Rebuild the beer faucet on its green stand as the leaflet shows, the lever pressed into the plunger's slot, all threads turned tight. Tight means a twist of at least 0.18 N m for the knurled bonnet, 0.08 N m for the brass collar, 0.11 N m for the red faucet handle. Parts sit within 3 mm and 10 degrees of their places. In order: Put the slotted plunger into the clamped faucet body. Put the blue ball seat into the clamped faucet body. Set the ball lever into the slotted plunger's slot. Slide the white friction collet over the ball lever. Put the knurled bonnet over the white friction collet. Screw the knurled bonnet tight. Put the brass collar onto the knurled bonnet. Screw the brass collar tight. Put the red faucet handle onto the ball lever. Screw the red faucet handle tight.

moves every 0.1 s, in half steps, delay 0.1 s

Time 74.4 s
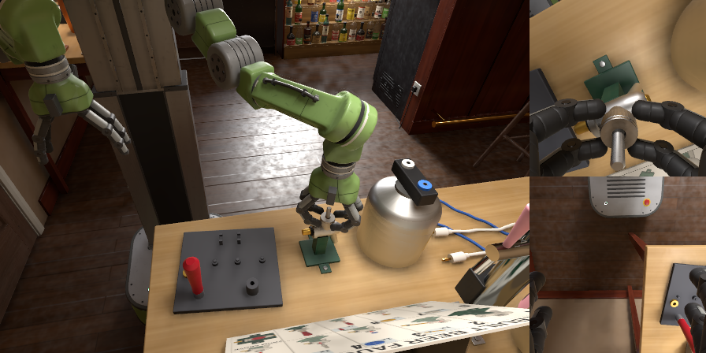C542 R413601377500600500598500520126t518426647i518574647m482574647r482426647e364565430 L534638361500600501598500482022t519519630i518481631m482483630r482518631e485575420

L499498501500388500500r500499500
L497498500500386500500
L497498500500386500500i500500499
L499498501500386500500
L499498501499386499500
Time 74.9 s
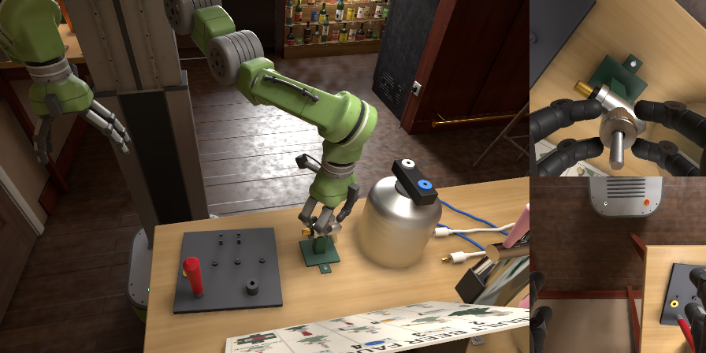C542 R413601377500600500598500520126t518426647i518574647m482574647r482426647e364565430 L534638361500600501563500578025t519520630i518480631m482480631r482520631e485572420

L499498501499386499500
L499498501500388500500
L499498501500388500500
L499498501499386499500
Re500498500 L497498503500386500500e500492500
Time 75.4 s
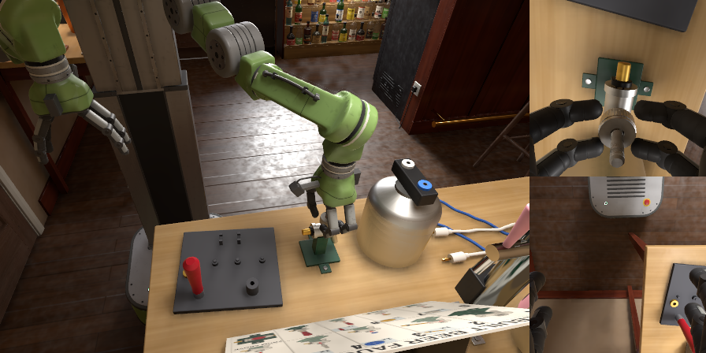C542 R413601377500600500598500520126t518426647i518574647m482574647r482426647e364565430 L534638361500600500461500592024t519520630i518480630m482480631r482520631e485568420

L499498501500388500500
L499498501499386499500
L499498501499386499500
L499498501500388500500
L499498501500388500500
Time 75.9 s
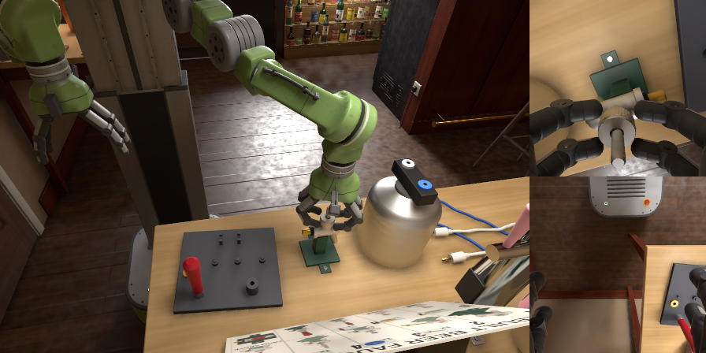C542 R413601377500600500598500520126t518426647i518574647m482574647r482426647e364565430 L534638361500600500400500508024t519520630i518480630m482480631r482520631e485565420

L499498501500386500500
L499498501500386500500
L499498501500390497500
Re500498500 L497498503500412497500e499496501
L496498502500436500500
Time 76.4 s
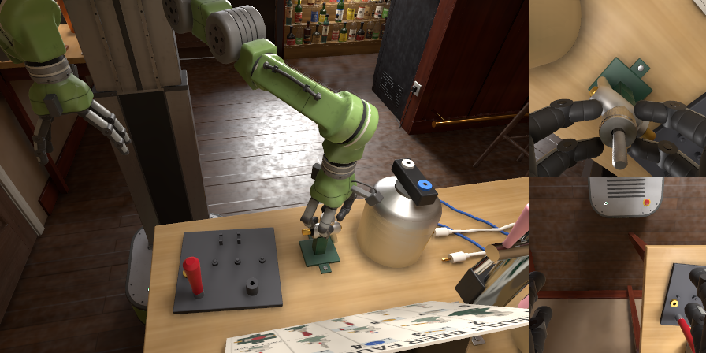C542 R413601377500600500598500520126t518426647i518574647m482574647r482426647e364565430 L534638361500600501444501417024t519520630i518480630m482480631r482520631e486560419

L497498503500466500500
hold
hold
L499498501500500500500t500497500i500502500m500503500r500497500
Lt500495500i500505500m500505500r500495500
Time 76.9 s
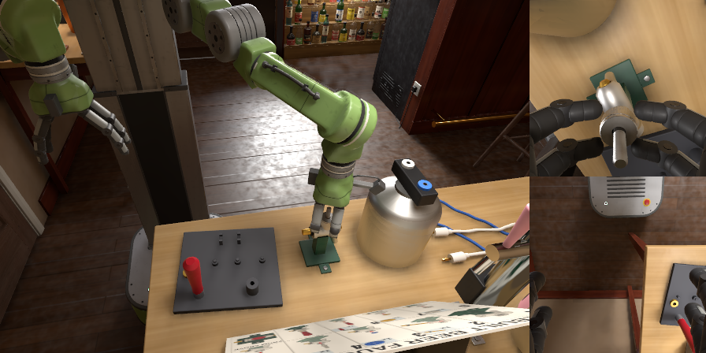C542 R413601377500600500598500520126t518426647i518574647m482574647r482426647e363564430 L534637361500600501471501404024t519520630i518480630m482480631r482520631e485560419

Lr500495500
L499498501500502500500t500497500i500505500m500505500r500495500
Lt500497500i500505500m500505500r500495500
Lt500497500i500505500m500505500r500495500
Lt500497500i500505500m500505500r500495500
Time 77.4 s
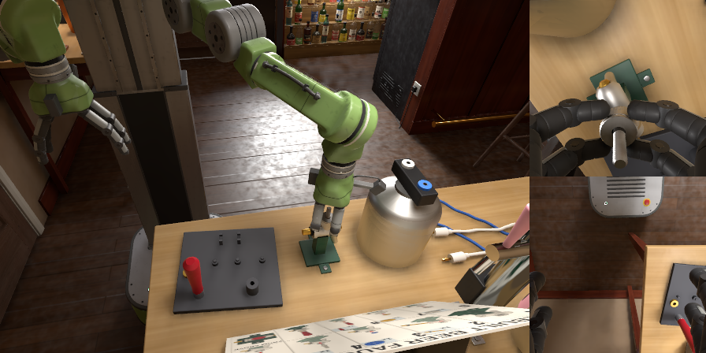C542 R413601377500600500598500520126t518426647i518574647m482574647r482426647e363564430 L534637361500600501471501404012t519514631i518486630m482488631r482513631e486560419

L499498501500504500500t500496500i500499500m500505500r500501500
L499500501500524500500t500496500m500505500
L499500501500548500500t500495499m500506499r500501499
L499500501500578500500t500495499m500506499
L499502501500602500500t500494499
